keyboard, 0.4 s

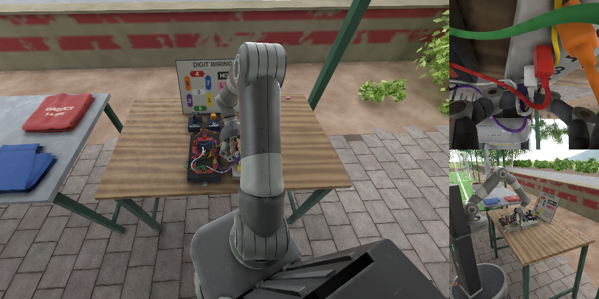R 66 690 461, 21 72 -67, 96 -3 26, 7, tips 0 -18 157, 30 126 155, 0 12 159, -30 125 157. Base. Head -26 53. Camera 1558, 0 80 60, 100 0 0

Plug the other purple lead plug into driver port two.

> f11 s1 x7
